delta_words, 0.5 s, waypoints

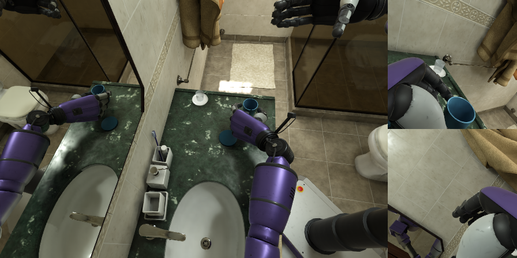R 320 411 616, -74 0 -67, -67 3 74, 168, tips 26 -19 216, 37 182 218, 7 183 219, -22 184 213, -49 181 180. L 215 873 609, 29 54 79, 94 0 -35, 46, tips 27 -31 217, 27 -132 219, 11 -76 130, -17 -70 116, -38 -69 105. Camera 950, -6 87 50, 100 7 0

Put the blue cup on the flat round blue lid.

R down 1t500500500 L down 2 away 2 tipaway 0 close 23t499491500i499509500m500499499r500500500l500500500
